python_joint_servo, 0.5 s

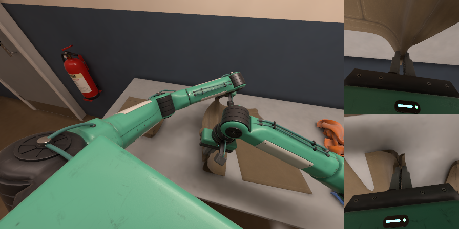R joints 68 17 -78 120 76 -96 79, 388 41 957, -6 16 -99, -34 92 17, 4. L joints 64 7 -58 58 24 -91 61, 806 120 900, 38 31 -87, -41 90 14, 9. Torso joints 657. Base. Head 32 49. Camera 123 41 1445, 56 34 -75, 52 -85 0
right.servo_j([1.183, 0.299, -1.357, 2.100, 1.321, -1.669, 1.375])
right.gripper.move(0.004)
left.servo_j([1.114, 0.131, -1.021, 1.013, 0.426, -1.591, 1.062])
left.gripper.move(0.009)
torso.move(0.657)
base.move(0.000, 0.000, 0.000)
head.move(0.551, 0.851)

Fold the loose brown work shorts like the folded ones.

right.servo_j([1.179, 0.305, -1.354, 2.100, 1.324, -1.663, 1.368])
right.gripper.move(0.000)
left.servo_j([1.115, 0.128, -1.021, 1.009, 0.425, -1.589, 1.061])
left.gripper.move(0.006)
base.move(0.022, -0.066, 0.000)
